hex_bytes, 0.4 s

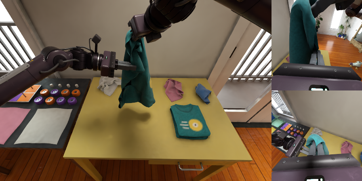R 5 193 458, -37 64 67, 87 0 49, 4. L -10 304 434, 98 21 7, 7 0 -100, 2. Base. Head 0 45. Camera 1532, 0 71 70, 100 0 0

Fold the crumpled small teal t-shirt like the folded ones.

800800800800800800F72802812803800800800FFF800800800800800
